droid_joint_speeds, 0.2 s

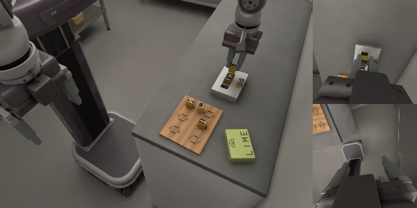R joints 20 16 20 129 0 15 -20, 314 -281 237, 0 0 -100, 0 -100 0, 94. L joints 2 62 19 70 0 29 89, 528 206 73, 1 0 -100, 100 2 1, 21. Torso joints 910. Camera 620 -372 577, -36 49 -79, 85 53 -5

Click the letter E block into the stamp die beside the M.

[0.00, 0.00, 0.00, 0.00, 0.00, 0.00, 0.00, 0.00, 0.00, 0.03, 0.00, -0.02, 0.00, -0.01, 0.00, 1.00, 0.000]
